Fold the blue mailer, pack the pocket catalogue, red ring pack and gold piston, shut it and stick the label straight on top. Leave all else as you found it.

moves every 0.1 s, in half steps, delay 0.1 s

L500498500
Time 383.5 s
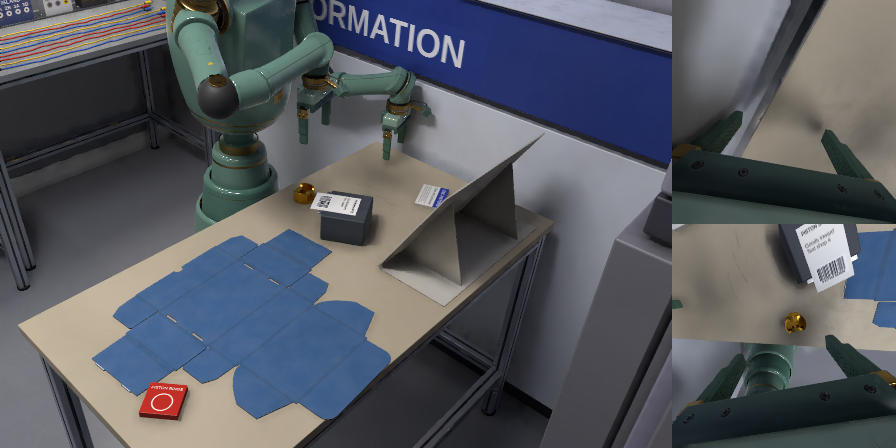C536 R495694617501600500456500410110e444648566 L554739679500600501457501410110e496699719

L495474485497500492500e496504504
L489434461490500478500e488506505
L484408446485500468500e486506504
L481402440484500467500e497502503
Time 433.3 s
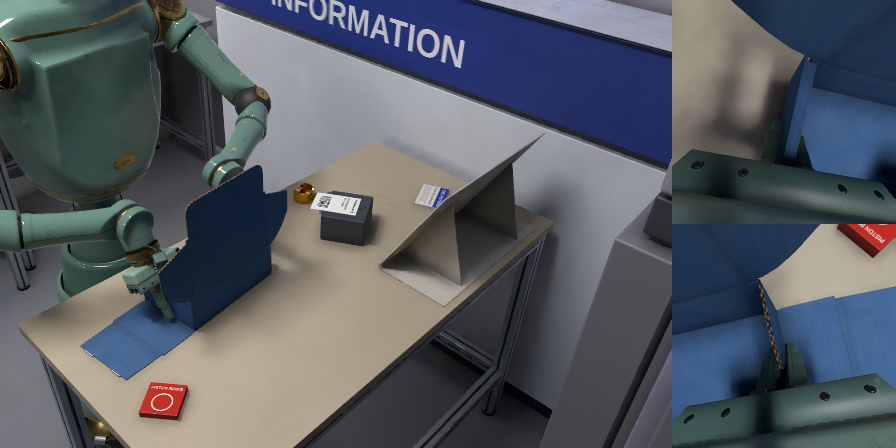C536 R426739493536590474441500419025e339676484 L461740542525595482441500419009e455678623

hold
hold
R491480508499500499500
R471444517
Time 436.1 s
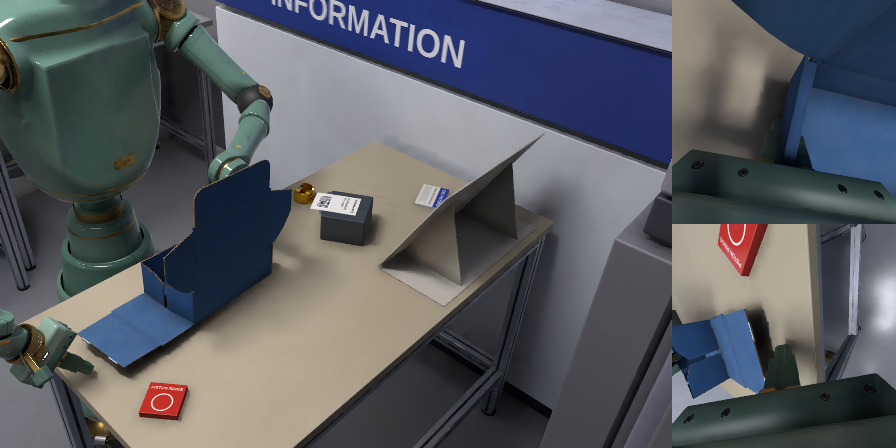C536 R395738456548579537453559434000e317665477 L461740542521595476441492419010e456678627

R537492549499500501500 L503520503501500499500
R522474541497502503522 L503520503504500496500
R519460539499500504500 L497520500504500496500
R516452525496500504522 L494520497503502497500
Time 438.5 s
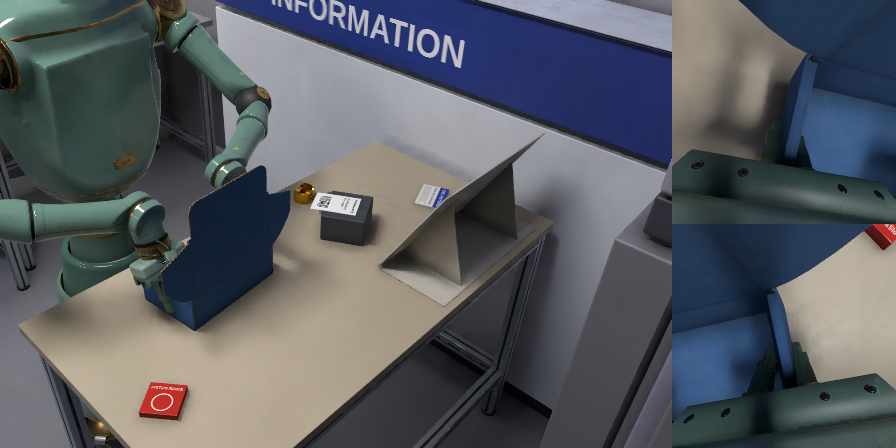C536 R427735496526595483441502420021e347668480 L462740543525595482441501420010e456678623

R489502485497500503490
R491500486497498503491
R492500488497498503493
R497500492499500501495
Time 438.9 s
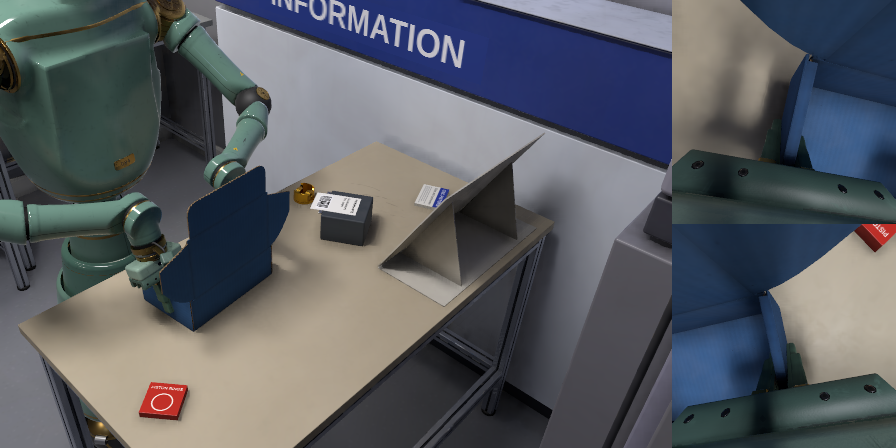C536 R426735494525595482441501420009e345667479 L461740542524595482441500420010e455678623

R498500493499500501495
hold
R498500493500498500508
R498506493
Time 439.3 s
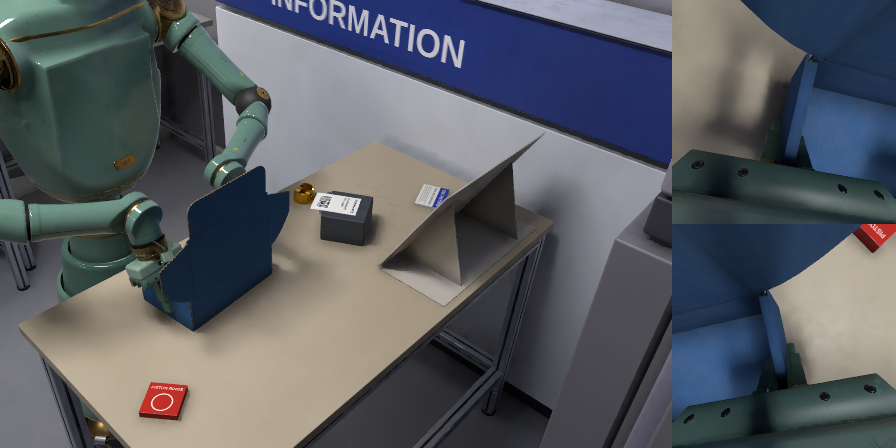C536 R426735494525595482440500420009e346667480 L461740542524595482441500420010e455678623

R497516495
R497524495
R497532495
R497538495
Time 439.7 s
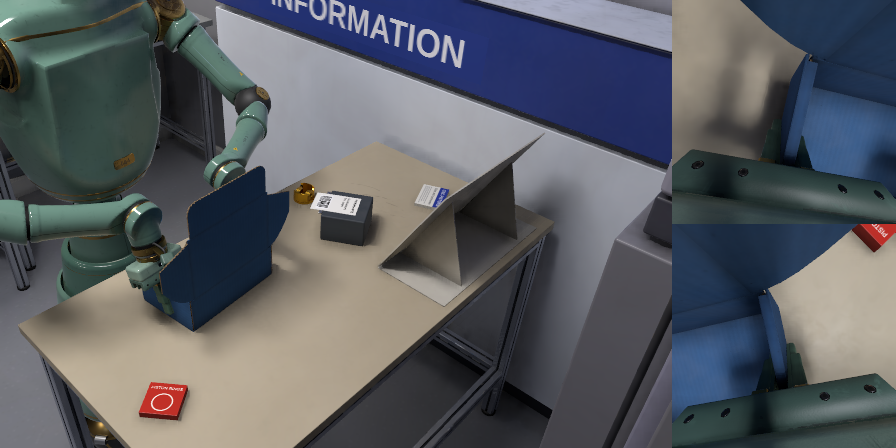C536 R426737494525595481440500420009e346668480 L461740542524595482441500419009e455678623

R497540495
R496534496
R494526495501498501508
hold
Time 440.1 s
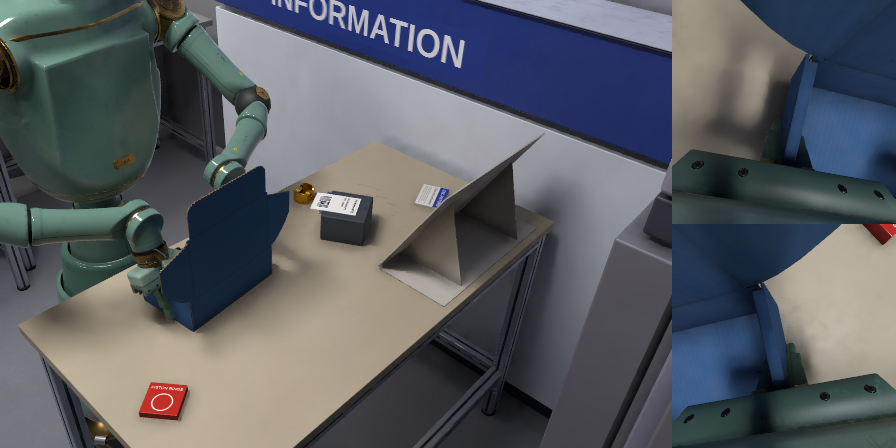C536 R426739494525595482440500420010e346669481 L461740542524595482441500419009e455678623

hold
R497524495
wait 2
R497516495499498499519 L500512503499500499519
R497500495e494492495 L500496503
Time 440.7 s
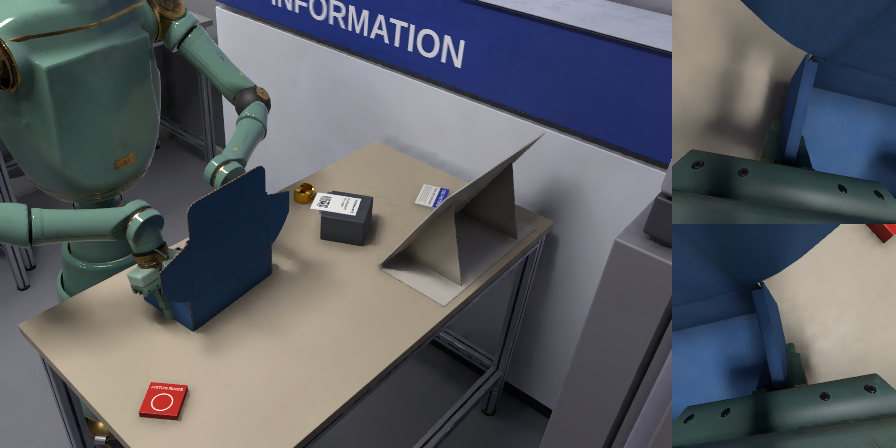C536 R426740494524595482440500420011e346669481 L461740542524595482441500419010e455678623

R494456497e492474482 L497452506
R493406499e489456474 L495402506
R490378505 L492378509
R493384505 L493384507
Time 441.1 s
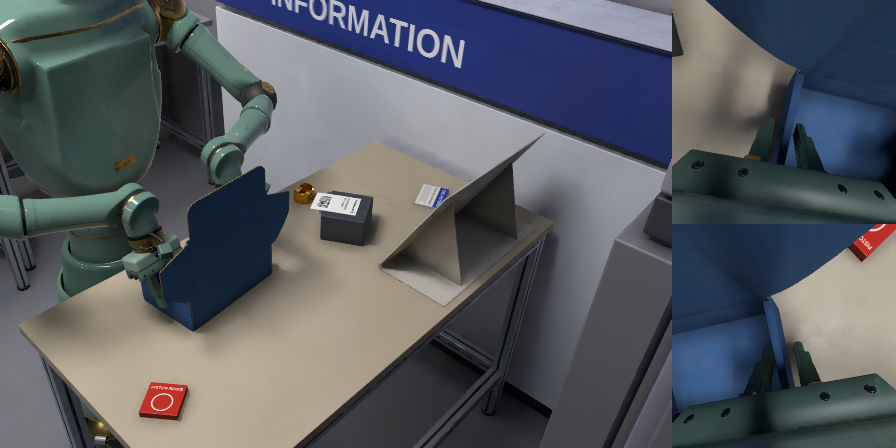C536 R425723494525595482441500419028e344661476 L460723544525595481441500419028e460672624

R496430502 L496430504
R499476499 L499476501
R499498499 L500498500
L500498500
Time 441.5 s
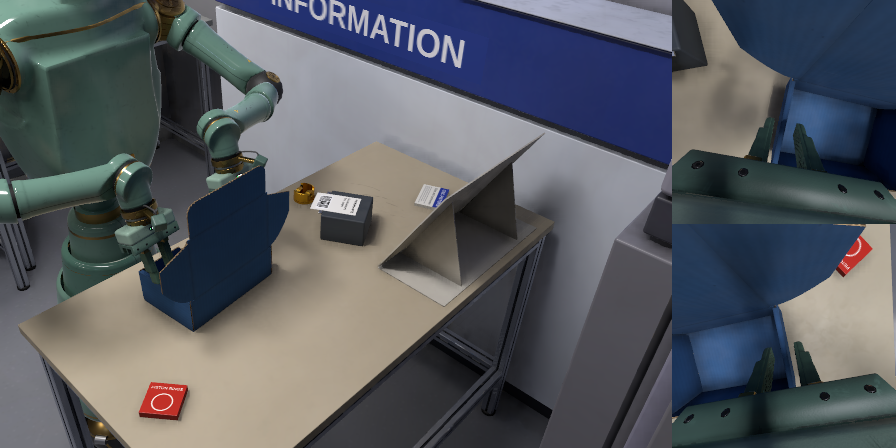C536 R424714494525595482441500419028e344657474 L460714544525595482441500419028e463669624

hold
R500500503 L497500503 B501501499
R499500504 L497500506500498500500 B502502497
R500500506500498500500 L498500509 B502502495
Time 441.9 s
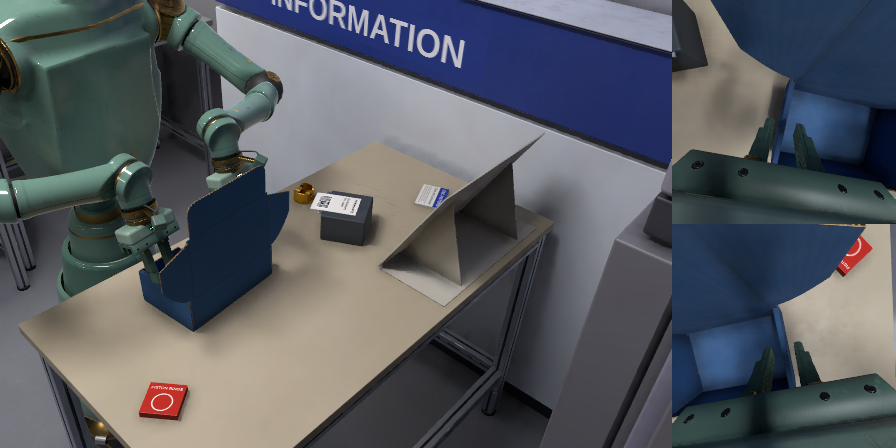C536 R424714494525595482441500419028e345657474 L460714544525595482441500419028e463668624

R500500506500496500500 L495500509500498500500 B503503493
R499500507500496500500 L492500512500496500500 B505505491
R500500508500496500500 L492502515500494500500 B506506489
R502500510500496500500 L492502517500494500500 B507507488
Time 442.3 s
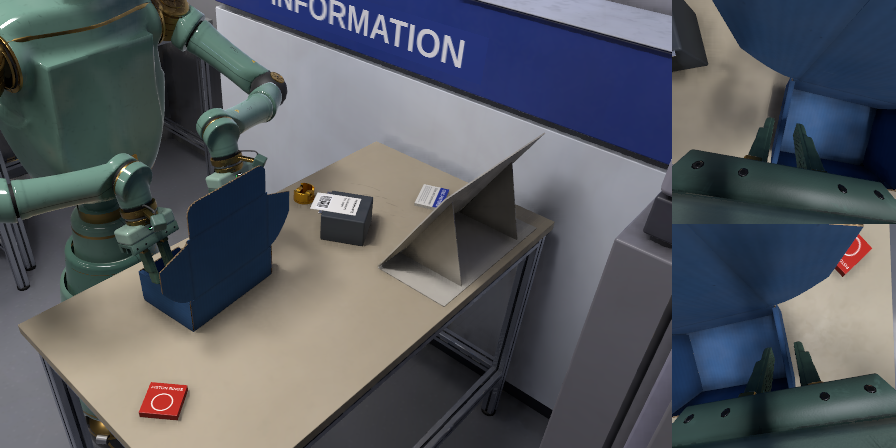C536 R424714494525595482441500419028e344657475 L460714544525595482441500419028e466668623

R499500513500494500500 L490500518500494500500 B508508486
R499500513500492500500 L488500519499494501500 B508509484
R501500514500492500500 L489500522501494501500 B509509483
R501500517500492500500 L487500526501492501500 B510510482
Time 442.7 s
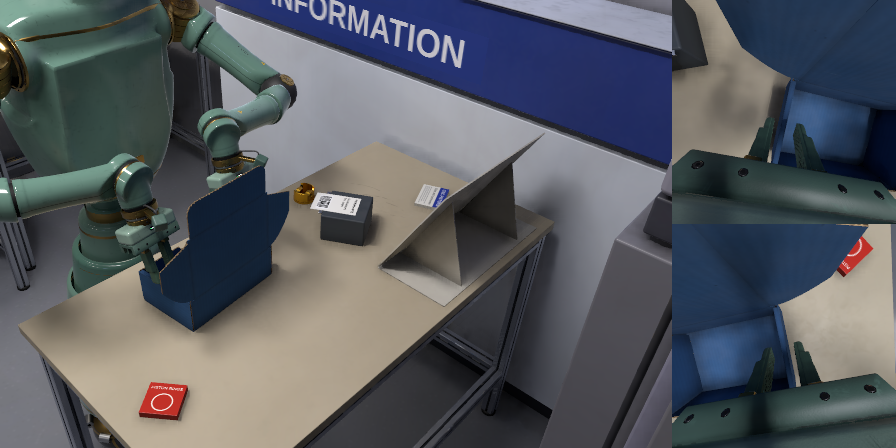C536 R424714494525595482441500419028e344657476 L460714544525595481441499419028e472669622

R501500514500492500500 L487500523500492500500 B511511480
R502500515500492500500 L487500526500492500500 B511511479
R501498517500492500500 L486500528500492500500 B511511479
R500498518500492500500 L485500526500490500500 B511511479
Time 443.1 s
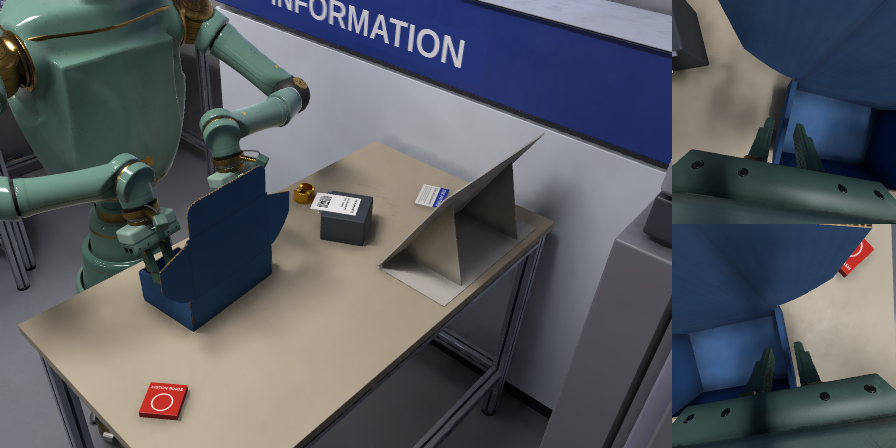C536 R425714495525595482441500419028e343658478 L460714544525595481441499419028e480669618

R501500517500492500500 L485500526500490500500 B512512478
R501500517501492501500 L486500528501492501500 B512512478
R501500517501490501500 L486500528503492500500 B512512479
R499500516500490500500 L485498526501492499500 B511511479
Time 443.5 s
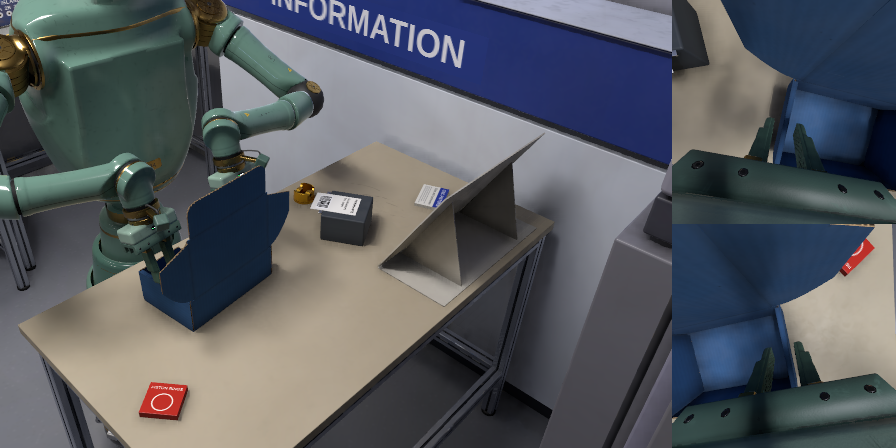C536 R425714495524595482441500419028e343658480 L460714545524595481441499419028e489669613

R499500516500492500500 L486498525500492500500 B511511480
R499498516500492500500 L486500525500492500500 B511511481
R501500514500492500500 L487502523500492500500 B510510481
R501500514500494500500 L489500522500492500500 B509510482
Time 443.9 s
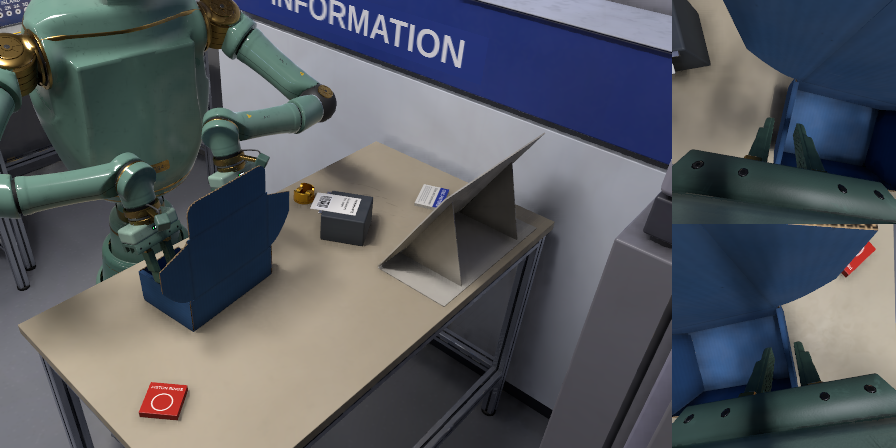C536 R425714495524595482442500419028e342659483 L461714545525595481441499419028e498668605

R499500513500494500500 L487498521501492501500 B509509484
R501498511500494500500 L490500520501494501500 B508508485
R502500510501494499500 L491500516500496500500 B507507487
R499500510 L492500515500496500500 B506506488
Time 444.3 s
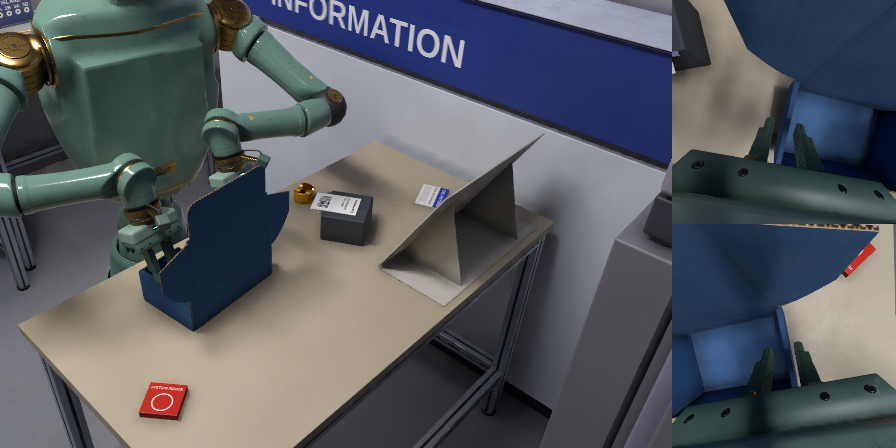C536 R425714495524595482441500419028e342659484 L461714545525595481441499419028e502668600

R498498509500496500500 L494500513500496500500 B505505490
L494498510501496499500 B504504492
R502500504 L496498507 B503503495
R500500503500498500500 L496500504 B502502497
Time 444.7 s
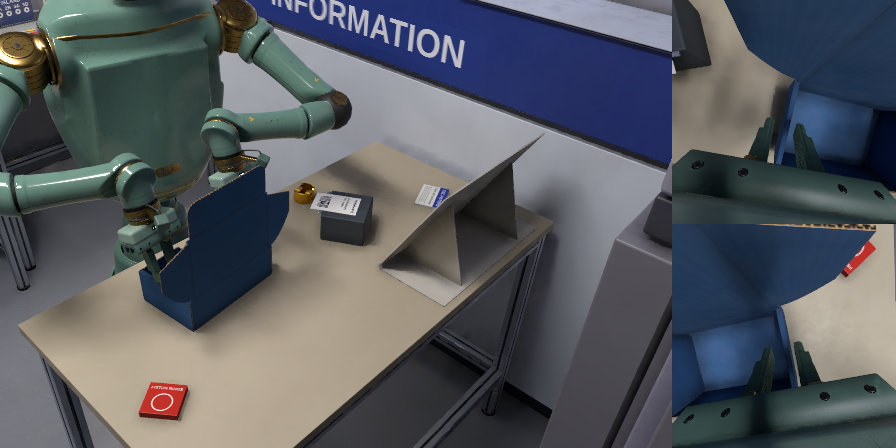C536 R425714494525595482441500419028e342659485 L461714545525595482441500419028e505667596

hold
hold
R488496492501500499500 L522496533500512500540
R478494483503500497500 L548494564501524501540
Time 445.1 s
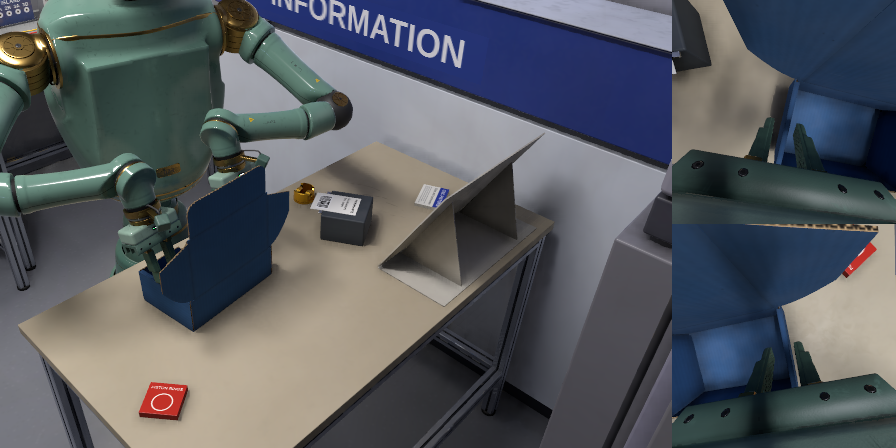C536 R425714494525595483442500419028e342659485 L461714545525595481440500420028e506667595

R475492483503500494500 L570496581501530501540
R476492482503502494500 L583500582503532500540
R475494480503502497500 L594504575503532500536
R475494480503500497500 L603506568503534500500
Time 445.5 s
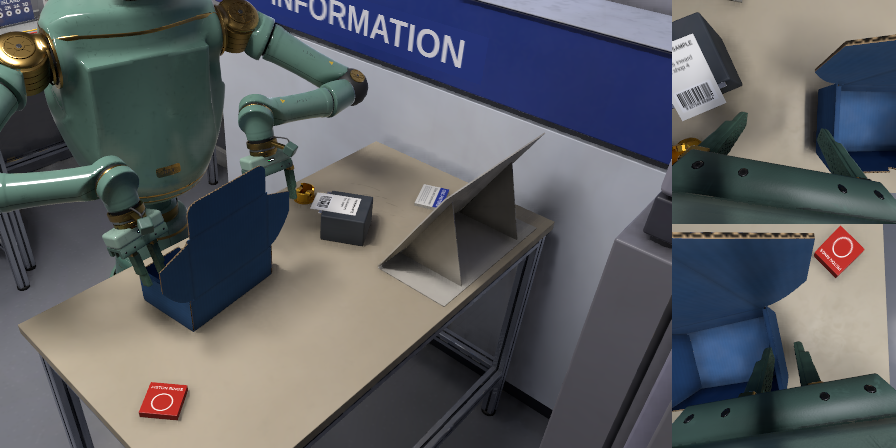C536 R420712490528595484441504419028e334658486 L477713562520596478424501435104e516664622

R475492480504500496500 L609506565503534500500
R475492480504500496500 L610506563503534500500
R475494480504500496500 L610506560503532500500
R475494480503502494500 L610506560503532500500
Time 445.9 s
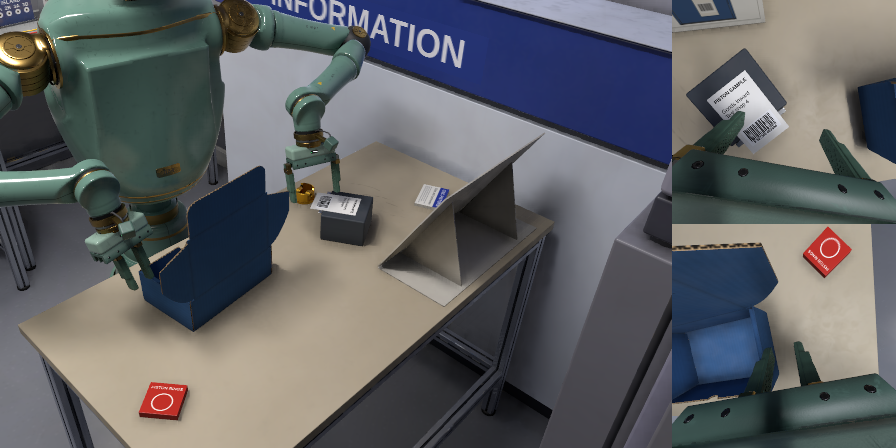C536 R413711485532594487442509419028e324655487 L504715578513596476409502459104e517643658

R473492479501502496500 L611506562503534500500
R473492479503500497500 L610508563503534500500
R476494479504500496500 L611506562503532500500
R476494479 L610506560503532500500
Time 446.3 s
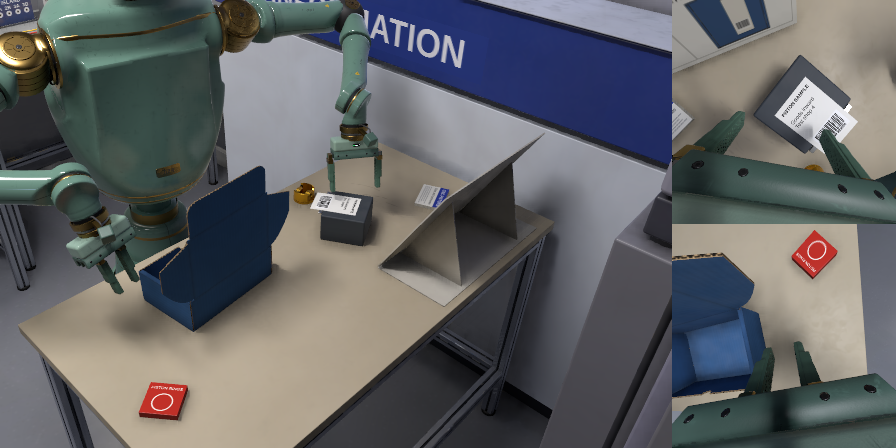C536 R408709481534593489441512420028e318652488 L525716589507597476402502480104e513634667

R475494480503502497500 L610508563503534500500
R475492480504502496500 L609508565503534500500
R475492480503500494500 L610508563503534500500
R475494480503500494500 L608510562503532500500
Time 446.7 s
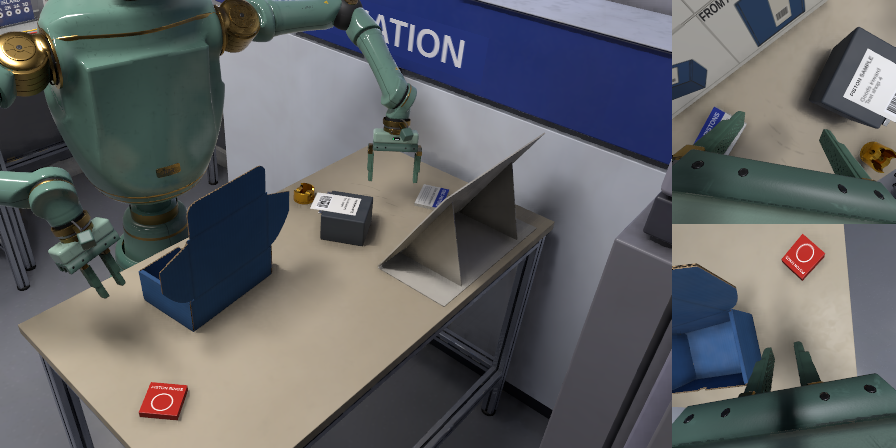C536 R403708477537592490441515421028e312650490 L550718603500597477400501504104e512632668

R475494480504500496500 L603520559503532500500
R475492480503500497500 L592534556504530498500
R475492480503502497500 L578552548503526497500
R476494482504502496500 L560564538503522497500
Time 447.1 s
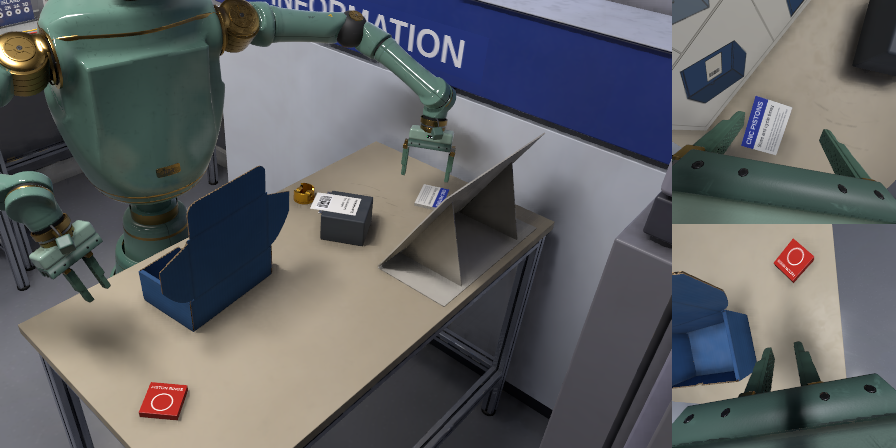C536 R397706472540591492441519421028e305646494 L573725616493597479404500529104e517644657

R485496490 L531546522
R496498496
L500502503
L500500500
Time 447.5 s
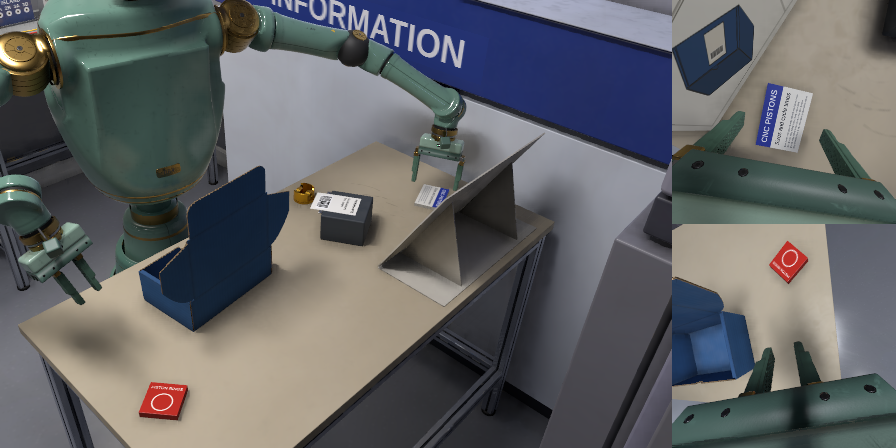C536 R395706470542591493442521422028e303645494 L577731619493598480406500534104e518649651

hold
hold
hold
L497528497e503510481
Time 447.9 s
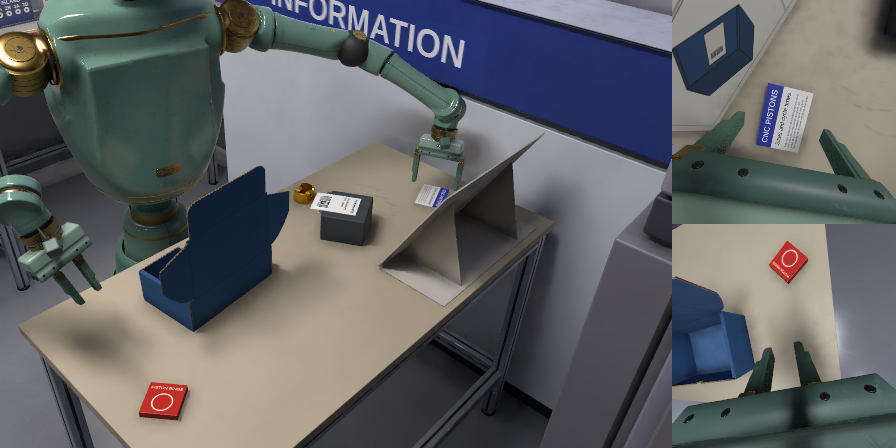C536 R395706470542591493441521422028e303645494 L577731619493598480406500534104e518649651

L496552496500498500500e501526472
L498548496
L499534501
L499516501
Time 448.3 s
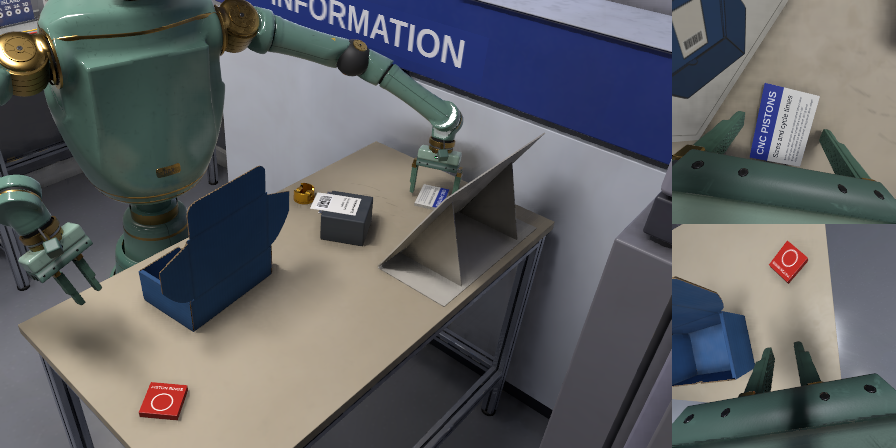C536 R395706470541591493441521422028e303645494 L577740619493598480406500533104e517655645

hold
hold
L500502500500500500461
hold
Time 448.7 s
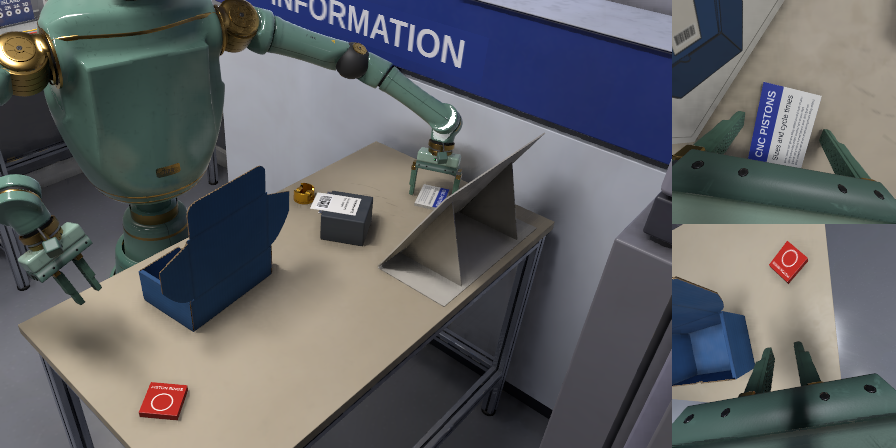C536 R395706470542591493441521422028e303645494 L577741619493598480406500533099e517655645

hold
hold
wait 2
L500452500500500500490
L500404500
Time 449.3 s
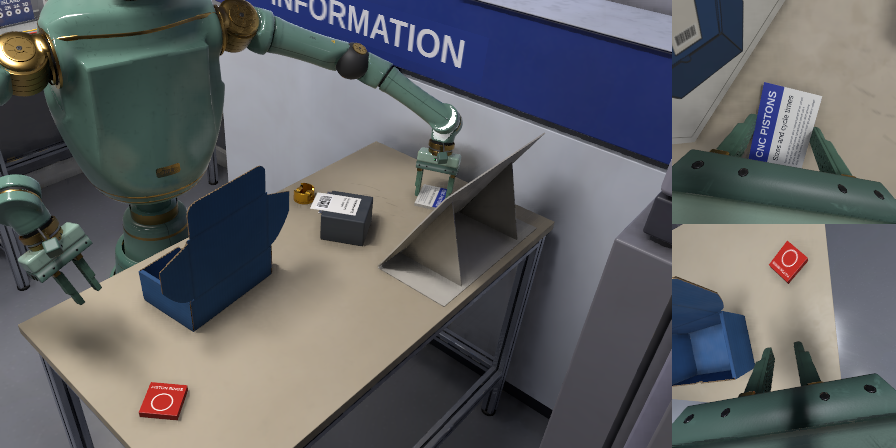C536 R395706470541591493441521422028e303645494 L577738618493598480406500533073e518653647

L493380499500498500500
L481388491499496501500
L449418470499488501500
L411452450499480501500
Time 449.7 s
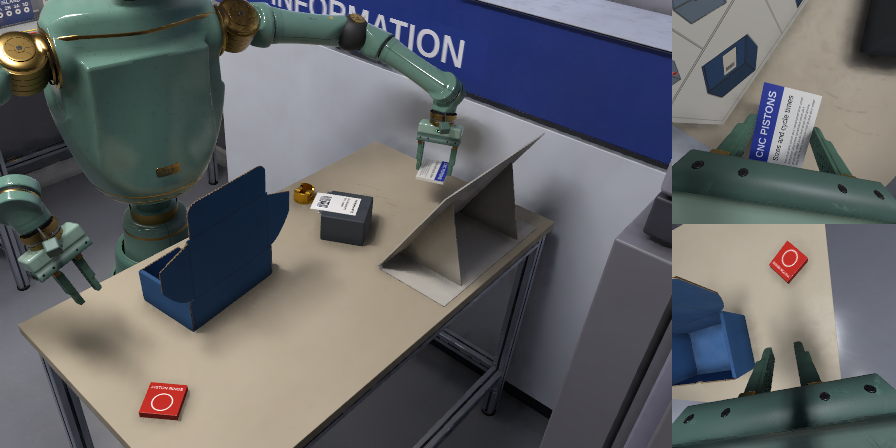C536 R395706470542591493441521422028e303645494 L574717617495598480405501530073e517641658

L389476438499476501500
L383490436500476503500
L382496435499476504500
L380498433497474503500
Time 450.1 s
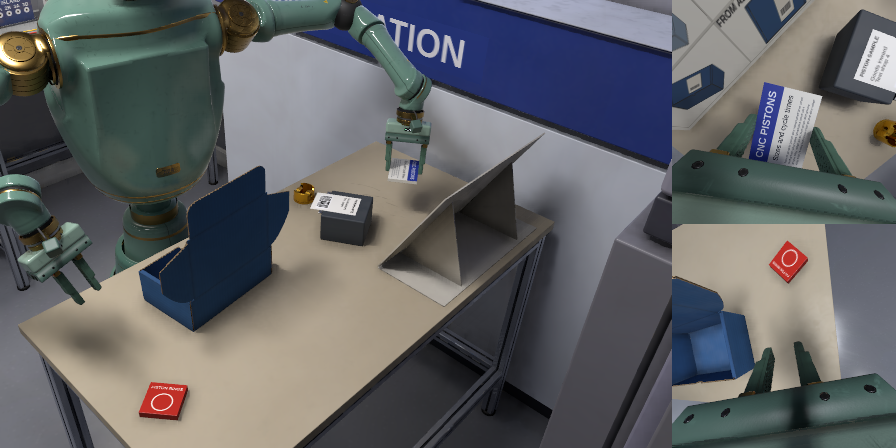C536 R395706470541591493441521422028e303645494 L548713602498598480401501510073e512631669

L380496433499474501500
L380496433499474501500
L383498436499474501500
L384498437500474503500
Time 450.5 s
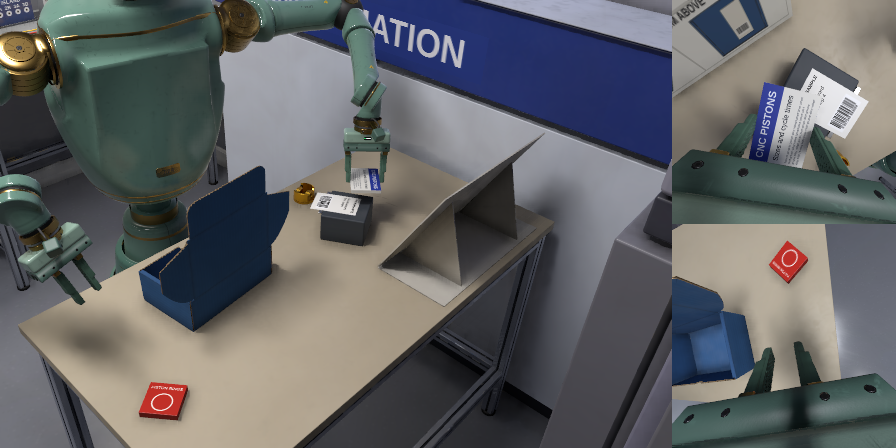C536 R395706470541591493441521422028e303645494 L525713590502598479400501493073e513632668

L386498436500476503500e522552445
L386498436500474500500e526558429
L386498436500474500500
L383498436500474503500
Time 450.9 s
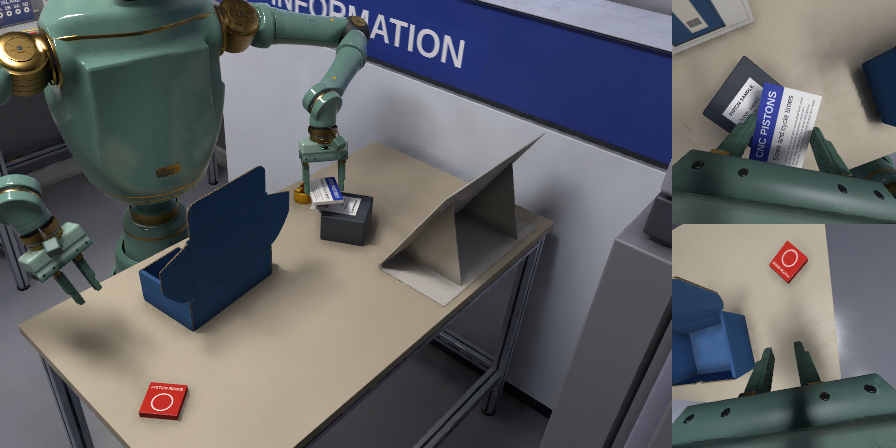C536 R395706470541591493441521422028e303645494 L500713576506598480404501474073e517642657

L384498434500474503500
L388498433500474500500
L396498424500472500500
L403498413499472501500
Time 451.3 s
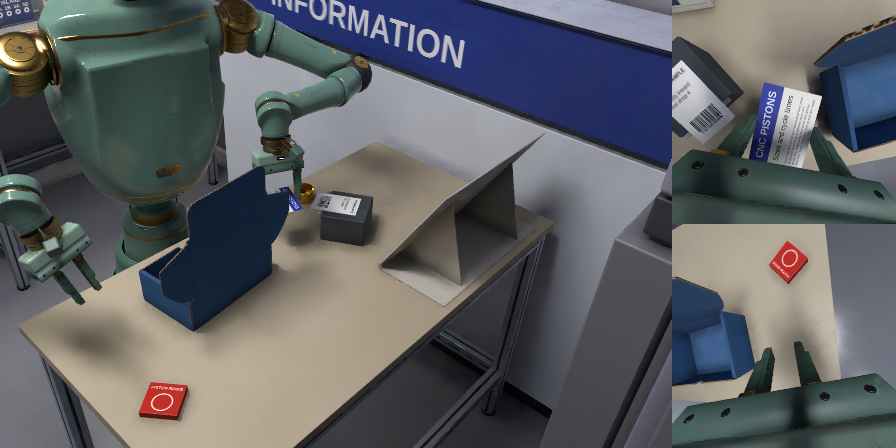C536 R395706470541591493441521422028e303645494 L475713561509598482410500455073e518659630

L411498405499472501500
L416496399500472500500
L420494394501472501500
L423496394499472501500
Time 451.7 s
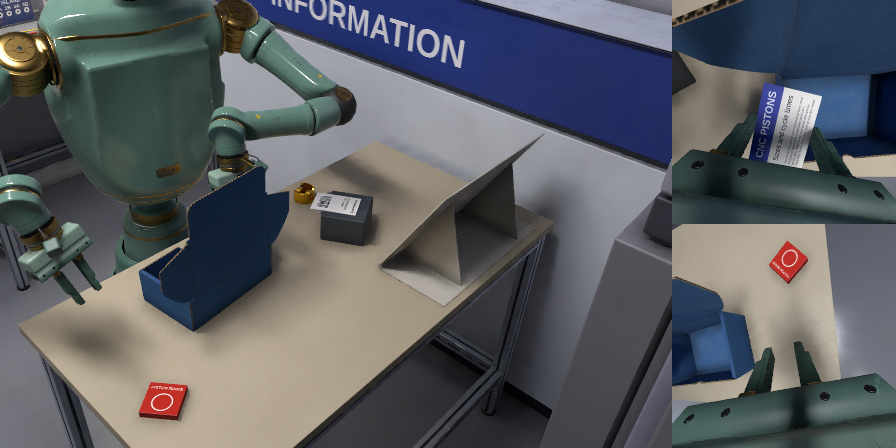C536 R395706470541591493441521422028e303645494 L456713540514598484422501437073e508664595

L423496394499472501500e415494394
L426498399499472501500e408498410
L442516421497478503500
L463532451496486502500
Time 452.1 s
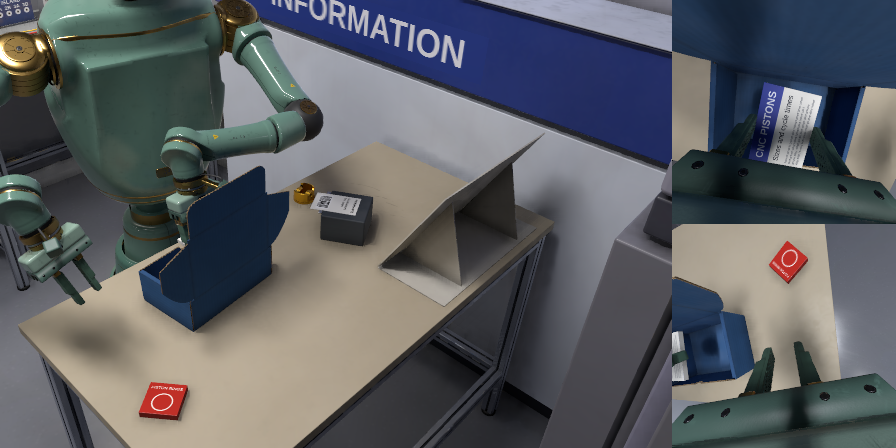C536 R395706470541591493441521422028e303645494 L440713518517598488437501423073e489662571

L485526478
L497510495
hold
hold
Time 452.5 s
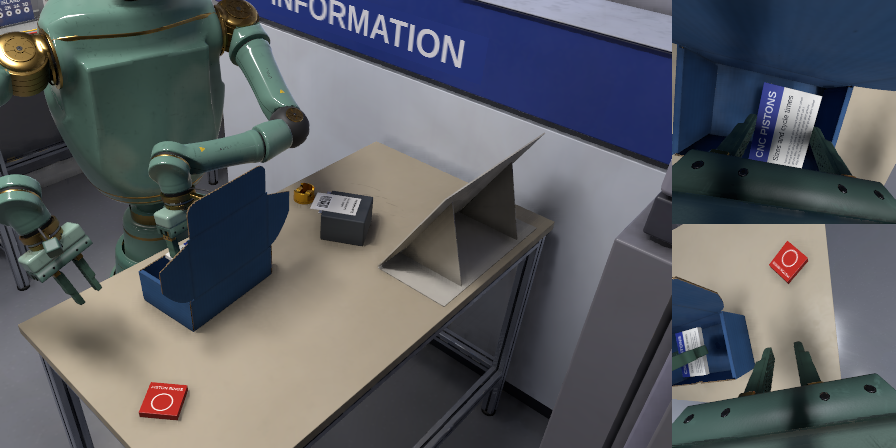C536 R395706470542591493442521422028e303645494 L437717513517598487440500420073e481665568

hold
hold
hold
L500500503
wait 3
L499538501500498500500
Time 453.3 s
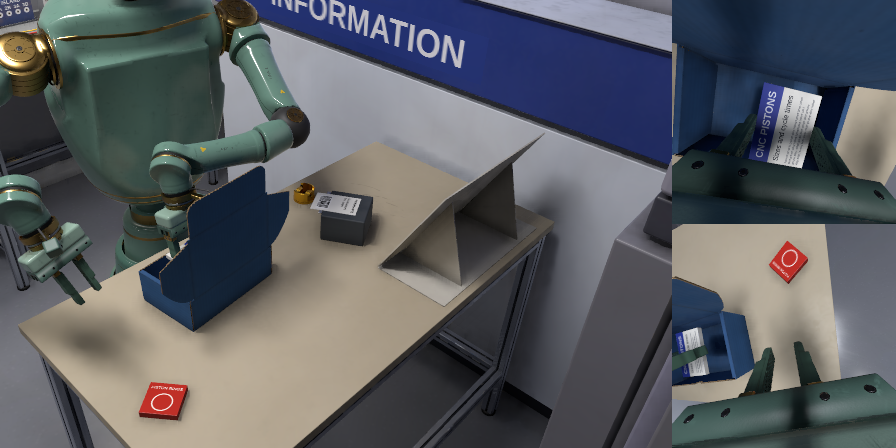C536 R395706470542591493441521422028e303645494 L437717514516598487440500420073e482665568

L499578501
L499590501
L501584501
L500562503
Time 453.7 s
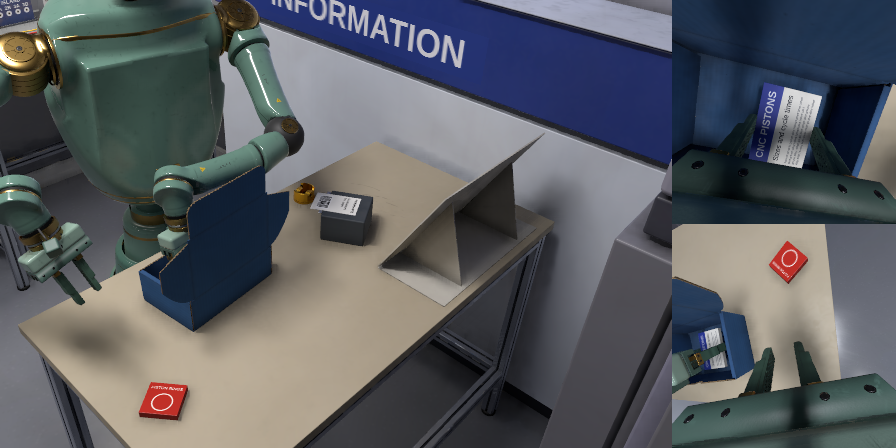C536 R395706470541591493441521422028e303645494 L437733514517598488441500420073e479672571

L499536501499502499512
L500516500
L500504500499500501500
hold
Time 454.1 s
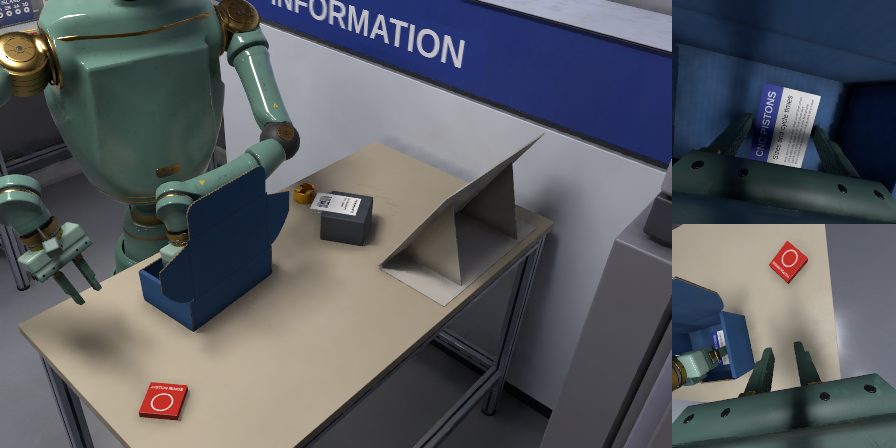C536 R395706470542591493441521422028e303645494 L437740514517598488440500420085e476677573

hold
hold
L499446501
L502392504
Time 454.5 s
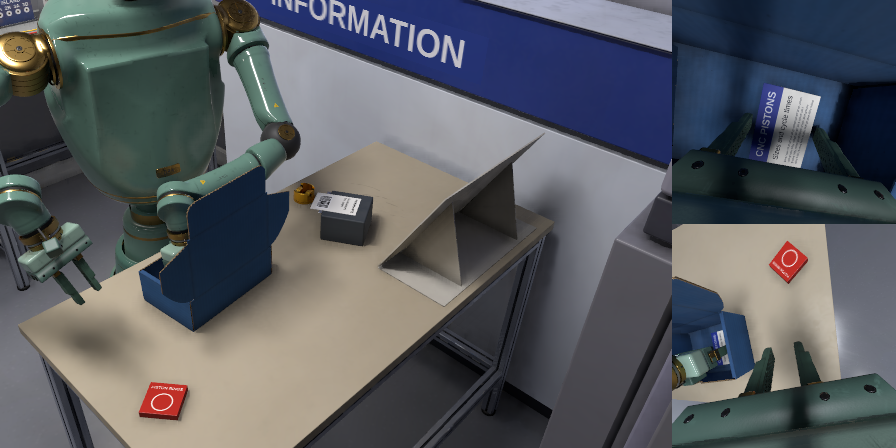C536 R395706470542591493441521422028e303645494 L437736514516598487440499420085e478675572

L511378515503500500500
L520390531
L542424567504500504500
L564458600506500505500
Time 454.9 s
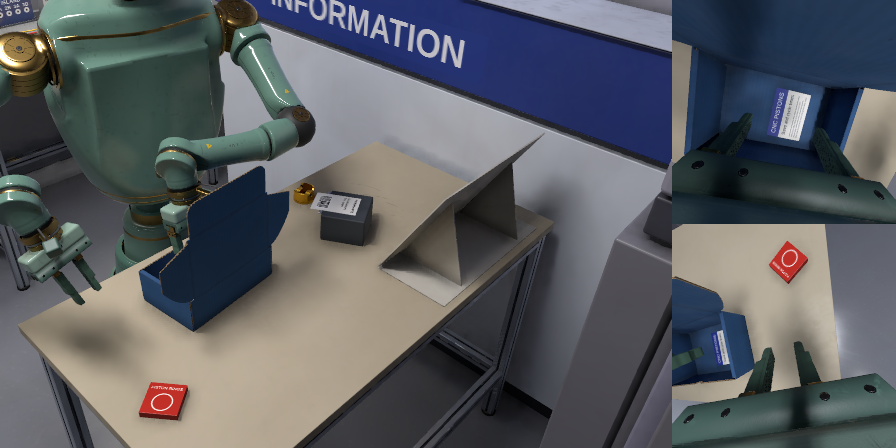C536 R395706470542591493442521422028e303645494 L441713521515598488440499420085e490664573

L573476616507498507500
L569482612507498507500e582484592
L542488570e546492560
L513496525
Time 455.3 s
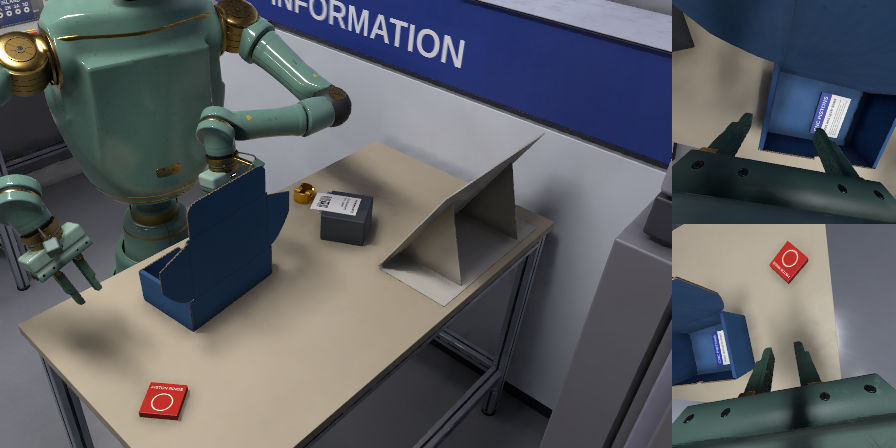C536 R395706471542591493442521422028e303645494 L454709541511599490440499420085e505661587

hold
hold
hold
B497497506
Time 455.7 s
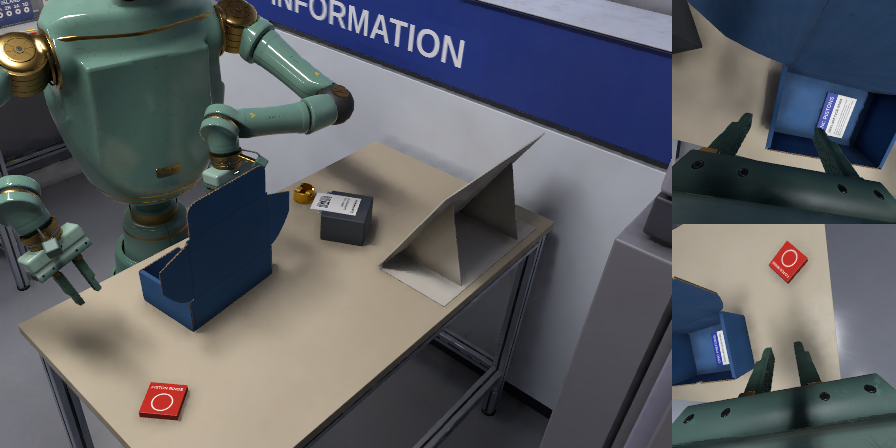C536 R395706470542591493441521422028e303645494 L455709542511599492441500420085e507660589

B491490517
B485483528
B479477537
B476472544
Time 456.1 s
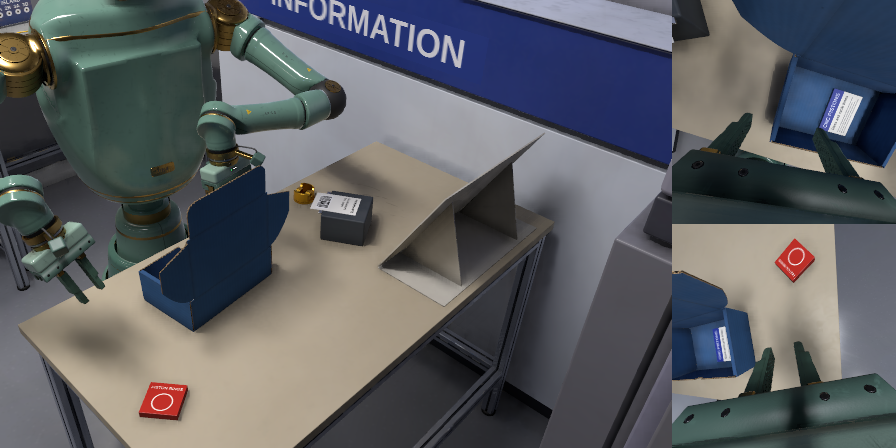C536 R396706472542591496448521417028e303645489 L450709548512599493447500415085e498660599

B474469550
R499500499 B472468553
B473469551
B476472546
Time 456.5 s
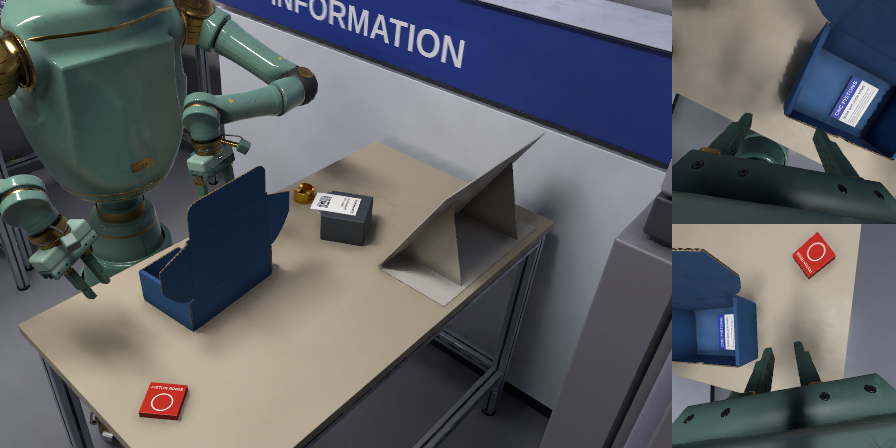C536 R398706476542591503461521410028e304645479 L440709560513599494461500408085e480660617

B479476539
L503500500 B483481530
B489488519
B495495508
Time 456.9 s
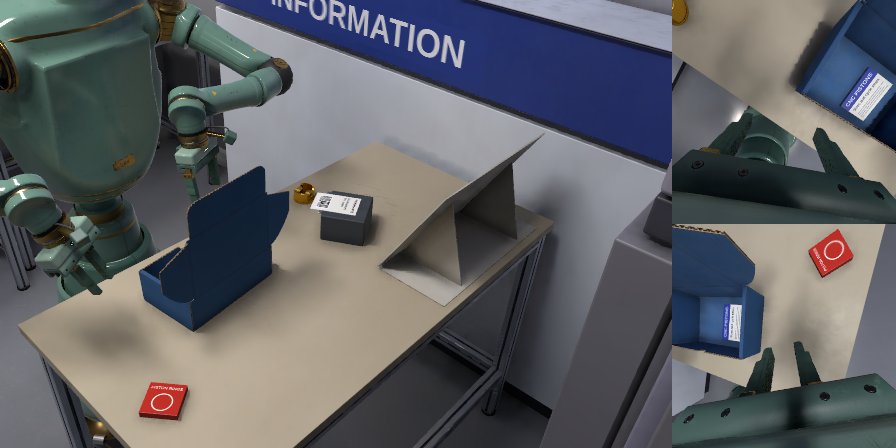C536 R399706479542591507470521407028e305645472 L433709566513599496469500405085e467660627

hold
hold
hold
R501500496500500500516 L505500507500500500503
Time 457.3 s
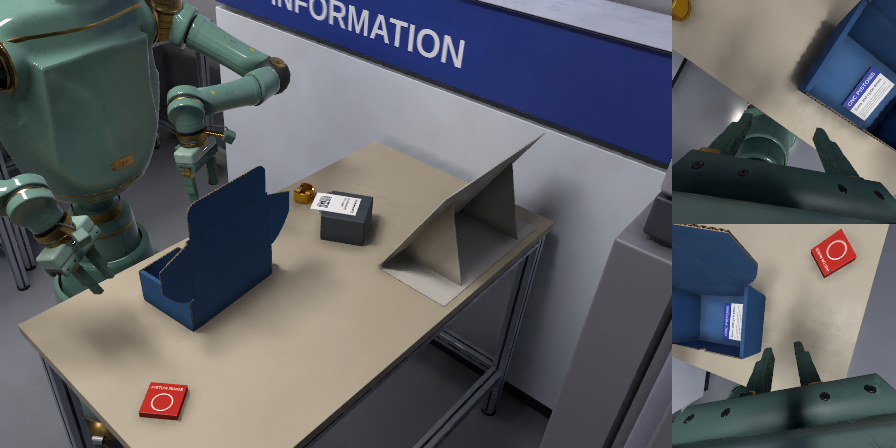C536 R400706479541591507470521407028e305645472 L433709566513599496470500405085e467660627

R524510470496494502500 L537508533499502499500
R548522443490488502518 L573518562500504497500
R560526433487488502500 L591522576500504497500
R558526429487488502517 L589520577498504496500e493506622
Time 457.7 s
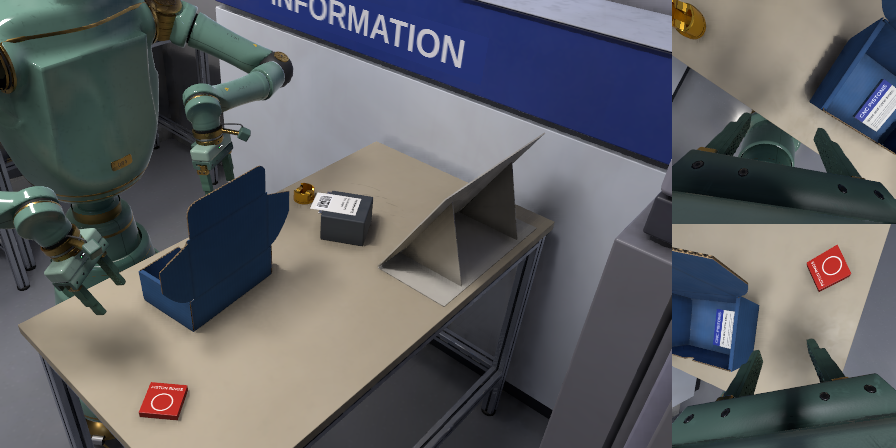C536 R408710468540592505476515404062e314649471 L447712577514599495468500405088e469661645

R555526429487488502500 L587518577498504496500
R555528429486488504515 L589518577498504496500
R558530429486488504500 L594516578498504496500
R557532430487488502506 L591516578498506496500
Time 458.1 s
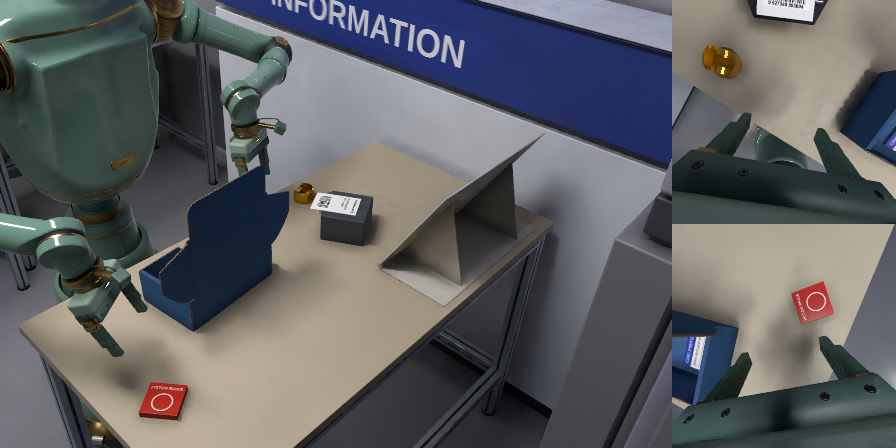C536 R418715455537593501484508402094e326654471 L464716592516598493465499406088e466660664

R550536438489492501500 L588518576
R544542445492494500500 L585522573500504494500
R538548451494496500500 L577530566
R533548460494498500500 L564534557500502497500
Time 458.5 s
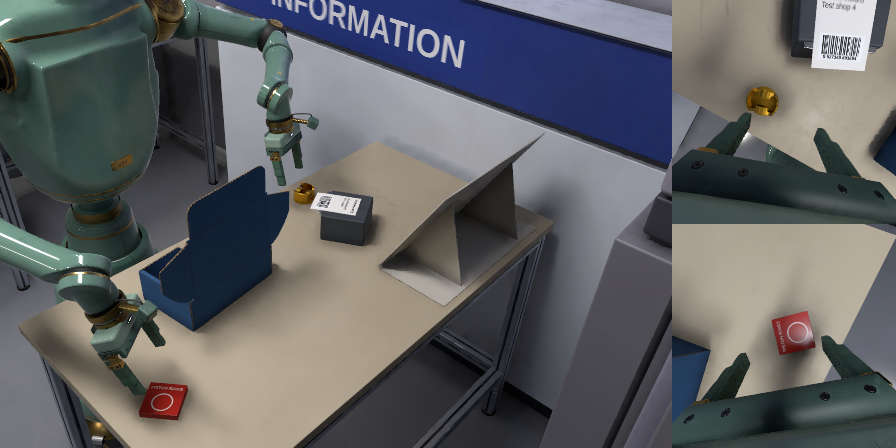C536 R430725441536593499491502400100e349659477 L485722609519598492462500408088e460654683

R518532476 L537522533
R505510491 L512504511
L499498501
hold
